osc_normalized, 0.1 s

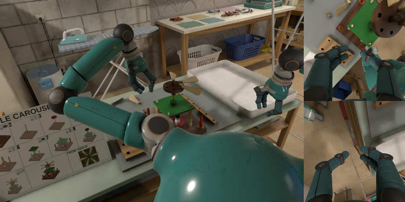R 441 -78 173, 20 10 -97, 81 55 23, 26, tips 0 -22 145, 12 21 147, -12 21 147. L 326 379 255, 13 -20 -97, -3 -98 20, 28, tips 0 23 145, 12 -22 146, -12 -22 147. Base. Camera -310 34 671, 74 38 -55, 40 -91 -8

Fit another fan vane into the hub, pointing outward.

[0.005, -0.011, -0.006, -0.009, 0.004, -0.008, 0.58, 0.000, 0.000, 0.000, 0.000, 0.000, 0.000, 0.000, 0.000, 0.000, 0.079, 0.129, -0.052, 0.021, 0.028, -0.028, 0.55, 0.000, 0.000, 0.000, 0.000, 0.000, 0.000, 0.000, 0.000, 0.000, 0.000, 0.000, 0.000]
